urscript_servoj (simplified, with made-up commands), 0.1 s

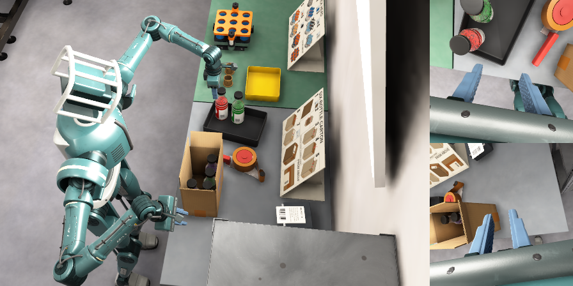R joints 72 84 -45 126 98 -79 49, 410 -295 1222, 48 30 -82, 0 -94 -35, 24. L joints 126 68 -122 102 102 -86 29, 446 370 1135, 6 -1 -100, -3 -100 1, 56. Torso joints 498. Base. Camera 631 -1033 2703, -8 58 -81, 99 11 -2
right: servoj([1.2636, 1.4639, -0.7917, 2.1965, 1.7110, -1.3766, 0.8555])
right: rq_move(200)
left: servoj([2.1920, 1.1792, -2.1213, 1.7805, 1.7748, -1.4967, 0.5100])
left: rq_move(125)
set_torso([0.498])
set_base([0.000, 0.000, 0.0000])

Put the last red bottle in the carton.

right: servoj([1.2636, 1.4630, -0.7919, 2.1968, 1.7097, -1.3777, 0.8565])
left: servoj([2.1552, 1.2359, -2.1186, 1.6709, 1.7342, -1.5016, 0.3570])
